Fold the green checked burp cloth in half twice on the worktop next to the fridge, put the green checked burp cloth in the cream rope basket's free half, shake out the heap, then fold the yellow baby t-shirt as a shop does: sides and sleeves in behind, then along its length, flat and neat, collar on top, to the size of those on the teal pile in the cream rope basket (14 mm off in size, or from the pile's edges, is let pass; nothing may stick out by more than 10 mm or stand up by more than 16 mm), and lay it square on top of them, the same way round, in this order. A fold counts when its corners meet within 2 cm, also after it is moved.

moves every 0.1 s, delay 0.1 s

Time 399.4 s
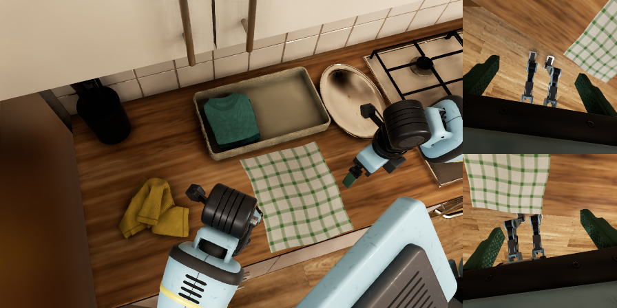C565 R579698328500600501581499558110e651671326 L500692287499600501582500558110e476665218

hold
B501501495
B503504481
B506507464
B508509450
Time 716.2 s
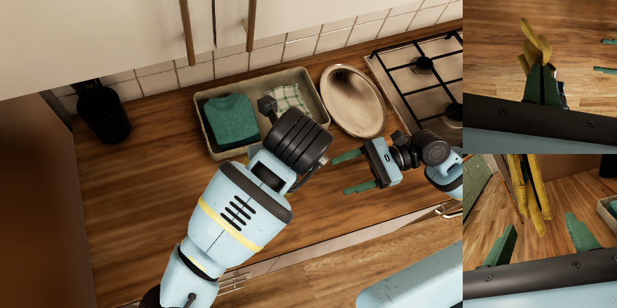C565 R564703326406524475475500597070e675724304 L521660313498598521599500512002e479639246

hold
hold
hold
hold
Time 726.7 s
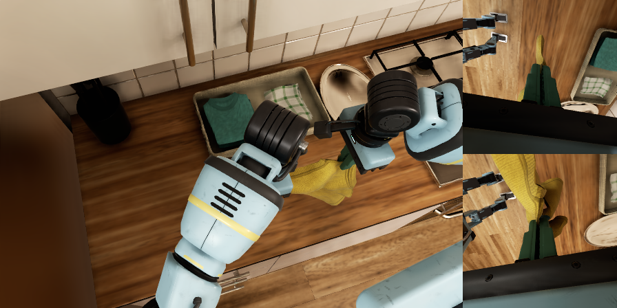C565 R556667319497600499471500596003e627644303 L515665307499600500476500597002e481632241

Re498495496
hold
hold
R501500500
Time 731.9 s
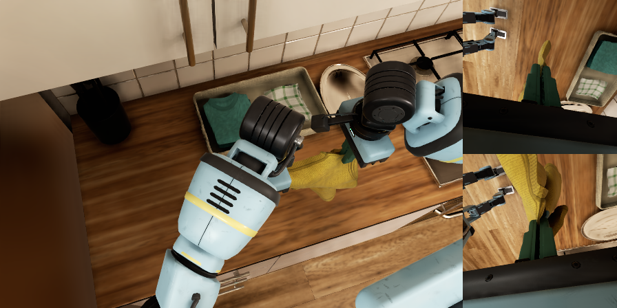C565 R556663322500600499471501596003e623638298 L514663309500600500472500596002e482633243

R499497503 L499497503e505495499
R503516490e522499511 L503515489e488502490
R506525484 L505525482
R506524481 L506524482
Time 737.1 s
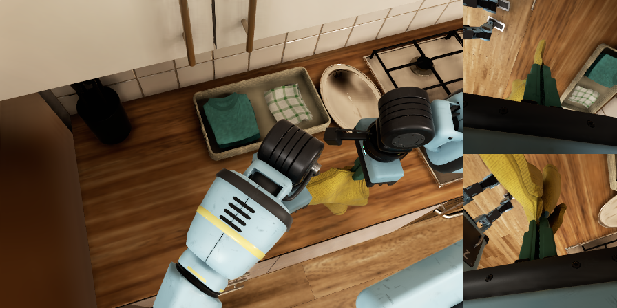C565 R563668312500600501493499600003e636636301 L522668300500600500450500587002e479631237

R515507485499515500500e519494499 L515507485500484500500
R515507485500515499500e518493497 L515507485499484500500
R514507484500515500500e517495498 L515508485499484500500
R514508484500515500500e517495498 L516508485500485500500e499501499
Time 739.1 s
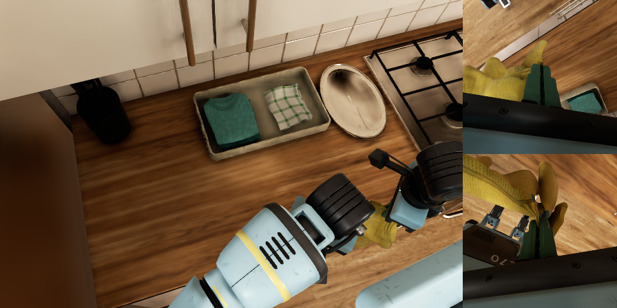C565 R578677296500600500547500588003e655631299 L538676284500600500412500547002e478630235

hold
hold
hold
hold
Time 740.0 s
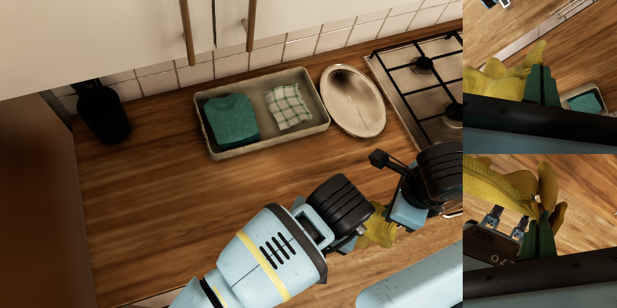C565 R578676296500600500547500588003e655632300 L538676284500600501412500547002e478630235

R501501497 L501501496
R503500492 L502500491
R504501487 L503501486499500500500e496504500
R504501484 L504501484e494507501
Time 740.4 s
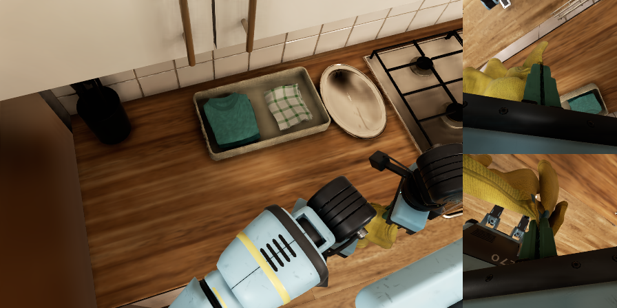C565 R578677295500600500547500588003e655635302 L538677282500600501412500547002e478630234

R504501483 L504502484e495505499
R505501484 L504502484
R505500485 L504501485500501501500
R504501487 L504501486
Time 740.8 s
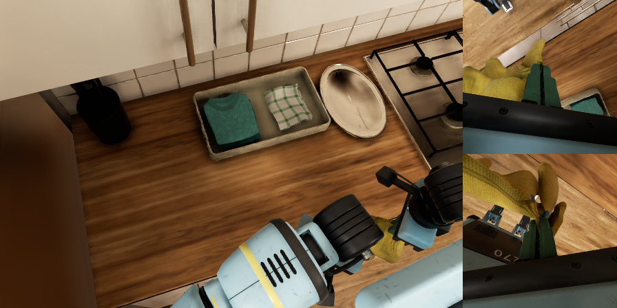C565 R580677287500600500547500588003e656634301 L540677275500600500412500547002e476632233

R503501490 L503501490
R502501493 L502500494e497503501
L501500497
hold
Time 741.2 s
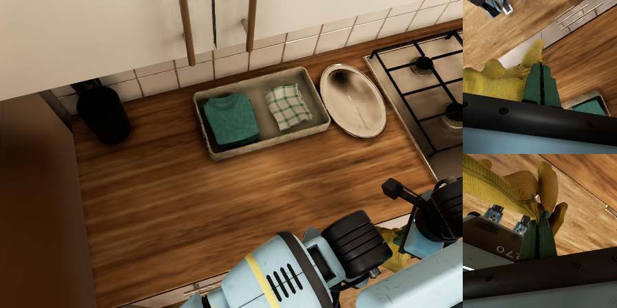C565 R582678283500600500547500588003e657633300 L542678271499600500412499548002e475632232

R500500500
R500499500500501499500
hold
hold
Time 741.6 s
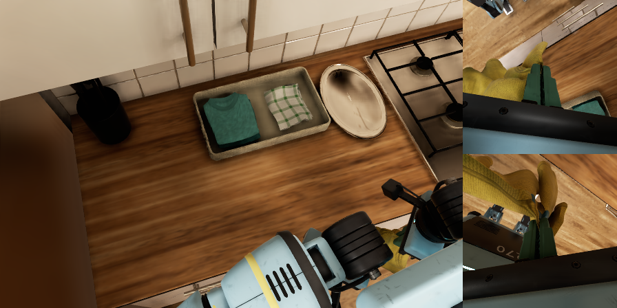C565 R582677283500600500547500588003e656632300 L542678270499600500412500548002e475632233

hold
hold
R500501500
L500501500
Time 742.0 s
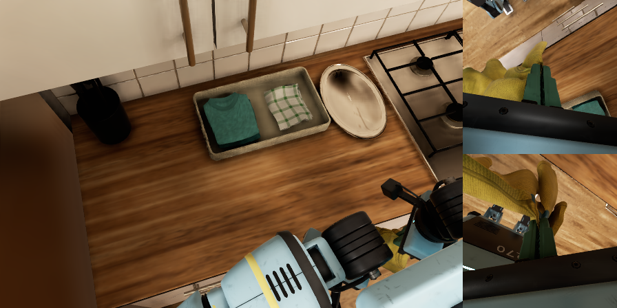C565 R582677283501600500548500588003e656632300 L542678270499600500412500548002e475632233

R500502500 L500502500
R500503500e499506504 L500503500
R500503501e498512508 L500503500
R500503501e497515510 L499503500
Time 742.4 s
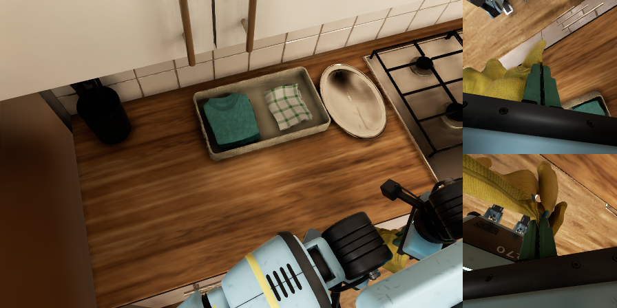C565 R582678283500600500548500588003e656633301 L542678270499600500412499548002e475632233

R500502500500500500500e497511507 L499502500
R500502499e499505503 L500502500
R501502499e498507504 L500502499
Re498508505
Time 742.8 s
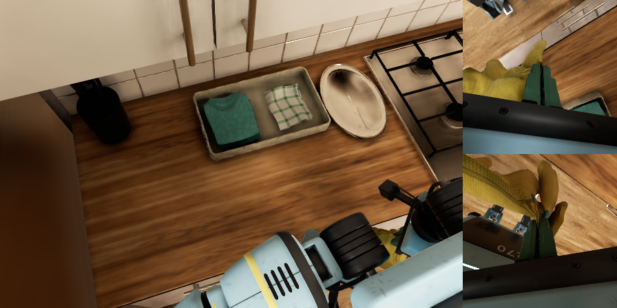C565 R582680283500600500548500588003e655638304 L541680271499600500412500548002e474634234

L500501500
hold
hold
hold
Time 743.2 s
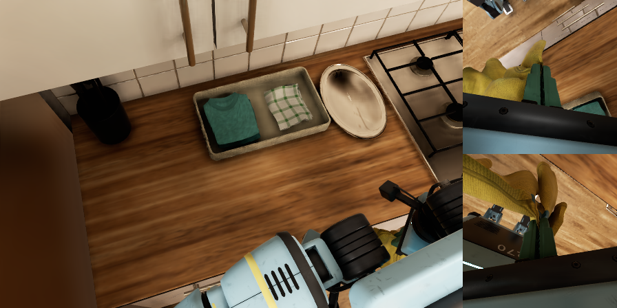C565 R582680283500600500548500588003e654640305 L542680270499600500412499548002e474635234

hold
hold
hold
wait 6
R500506500 L500506500
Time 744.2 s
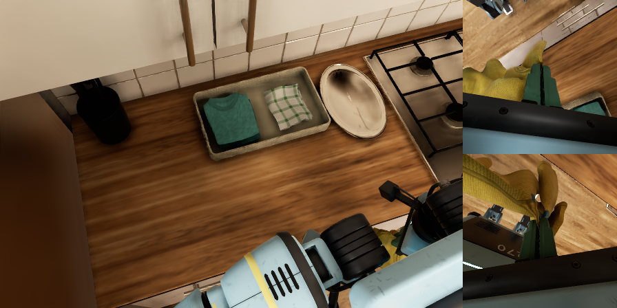C565 R582680283500600500548500588003e654640305 L542680270499600500412500548002e474635234

R500513500 L500513500
R500520500 L500520500
R500524500 L500524500500499499500
R501526500 L500526499
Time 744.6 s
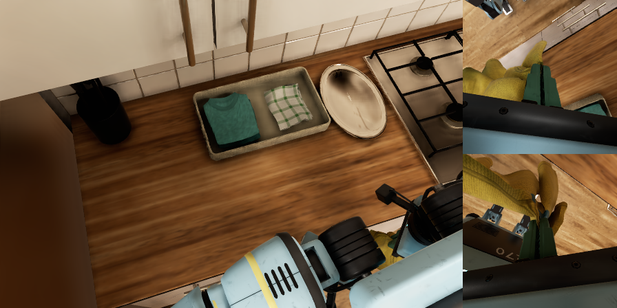C565 R582685283500600500548500588003e654643307 L542685270499600500412500548002e474637235

R500525500e501507504 L500525499
R500524499 L500524500
R501524500 L500523500e499505504
R501524500 L500524500
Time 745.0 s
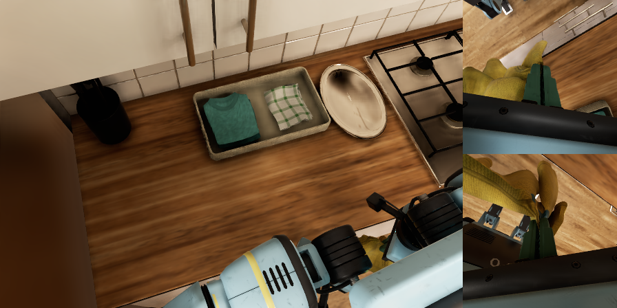C565 R582696282500600500548500588003e654647309 L542696270500600500412500547002e472641237

R500523500 L501523500
R500523501 L500523501
R499523502 L499523502
R498524506 L498524506
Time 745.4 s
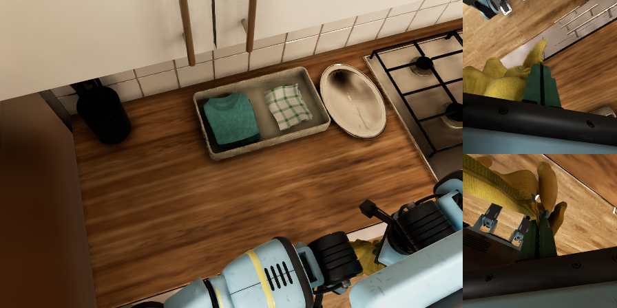C565 R582707283500600500547500588003e654652312 L542707270500600500412500547002e471644240

R497525510 L497525510
R497523514 L495523513e500511509
R496518517 L495518516e500508507
R495511518 L495511518e500505505
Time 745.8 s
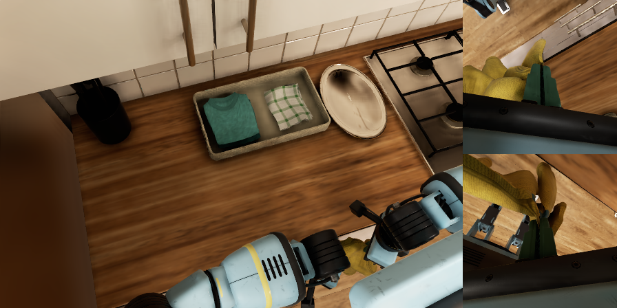C565 R581717287500600500547500588003e653658314 L541717274500600499412500547002e471649244

R494505519 L494505519
R494501522e500500500 L493501521
R494501524 L492501523
R493501525 L492501525
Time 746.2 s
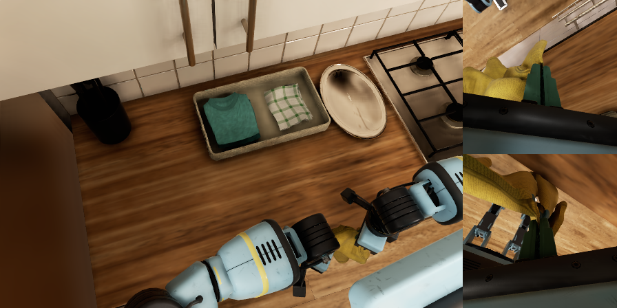C565 R578720295500600500548500588003e653661315 L538720283500600500412500547002e471651246

R493501525 L492501525
R493500525501500500500 L492500524
R493499524 L493499523
R493497523 L493498523
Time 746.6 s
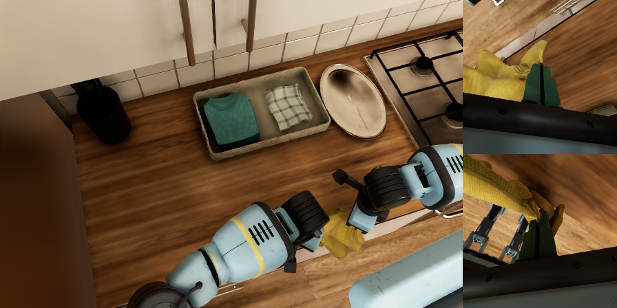C565 R575721306500600500547500588003e652663316 L535721294500600499412501547002e472654249

R493496522 L493496523
R494495520 L493495521
R495495518 L494495518e505498504
R496496514 L496496513e505496503
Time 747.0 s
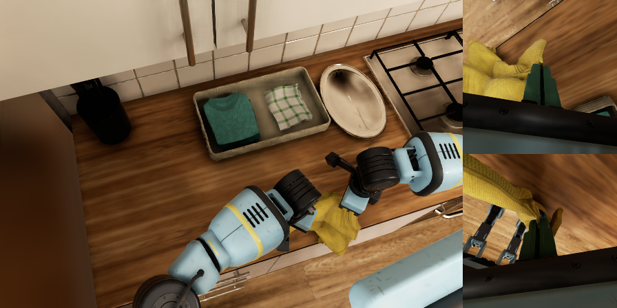C565 R572719316500600500547500588003e649664316 L532719304500600500412500547002e474655253

R498497509 L497497509
R499498504
hold
hold
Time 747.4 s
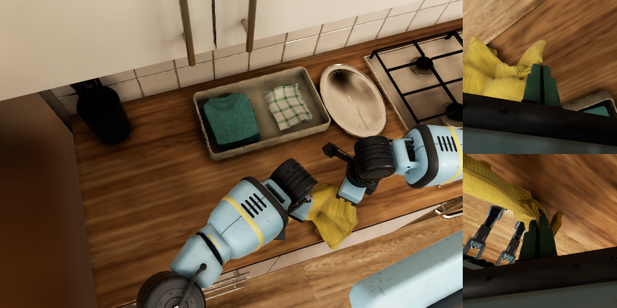C565 R570718320500600500547500588003e648664316 L530718308500600500412500547002e476654254

hold
hold
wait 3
R501493499500497500500 L500493499500502500500
R501486498500494500500 L501486498500506500500
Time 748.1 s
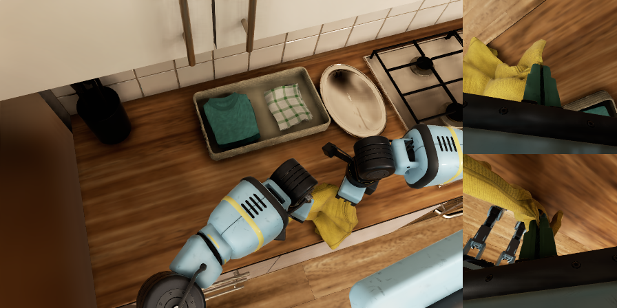C565 R570717320500600500547500588003e648664316 L530718308500600500412500548002e476654254

R502479496500491500500e503487496 L501479496500509500500
R502475495500489500500 L501475495500511500500
R502473495500488500500 L502473495500512500500
R501474495500488500500 L502475495500513500500
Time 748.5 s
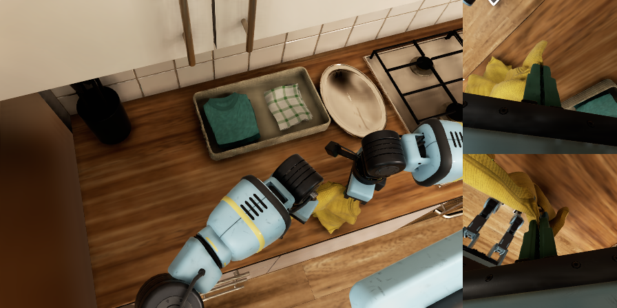C565 R571708318500600500533500594003e648659315 L531708306500600500420500560002e476652252

R501475495500487500500 L501475495500513500500
R502477495500487500500 L501476496500512500500
R502478496500488500500 L501478496500512500500
R501478497500488500500 L501478497500512500500
